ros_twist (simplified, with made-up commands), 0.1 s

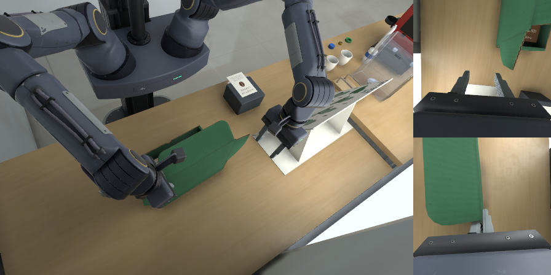R 572 -178 190, -4 42 -91, 100 9 0, 3. L 601 131 192, 1 -17 -99, -100 -9 0, 54. Base. Camera 766 -285 817, -37 37 -85, 51 85 15

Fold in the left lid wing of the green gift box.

right_twist: {linear: {x: 0.000, y: 0.000, z: 0.000}, angular: {x: 0.00, y: 0.00, z: 0.00}}
right_gripper: {position: 0.000}
left_twist: {linear: {x: 0.010, y: -0.065, z: -0.004}, angular: {x: -0.16, y: 0.00, z: -0.17}}
left_gripper: {position: 0.054}
cmd_vel: {linear: {x: 0.000, y: 0.000}, angular: {z: 0.00}}
